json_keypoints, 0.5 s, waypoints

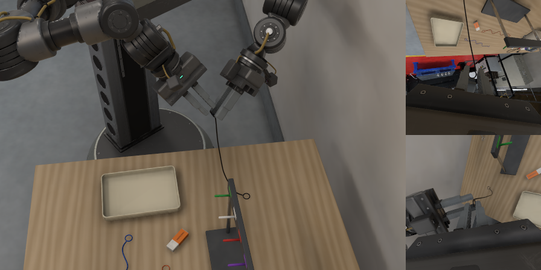R 598 -186 303, 49 40 -78, -2 -89 -46, 12. L 613 -164 283, 8 -79 -61, 88 -24 42, 19. Camera 1206 -696 1123, -51 41 -76, 63 77 0
{"right": {"points": [539.2, -234.1, 396.8, 597.8, -172.2, 310.8, 597.3, -200.5, 296.0]}, "left": {"points": [603.1, -69.5, 355.7, 629.9, -168.8, 290.9, 595.4, -159.4, 274.3]}}

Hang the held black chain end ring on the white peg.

{"right": {"points": [542.3, -229.5, 390.3, 601.5, -167.6, 304.8, 601.2, -195.9, 290.0]}, "left": {"points": [603.9, -69.9, 355.4, 629.7, -169.0, 290.1, 597.1, -160.1, 274.5]}}
